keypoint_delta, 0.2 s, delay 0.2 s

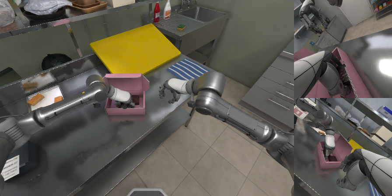R 96 475 412, -18 97 15, -71 -23 66, 30, tips 15 28 134, 25 73 136, 7 73 136, -10 44 71. L -122 601 455, 0 98 21, -100 0 -2, 38, tips 12 -13 134, 17 -88 136, 7 -47 74, -11 -44 66. Base. Head 0 49. Camera 1478, 0 75 66, 100 0 0

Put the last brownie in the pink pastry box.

R500500500504502498497500504t500500500m500500500r500500500 L476505514514504471485504471t499496500i499504500m500500500r500500501 B500500500 E501500
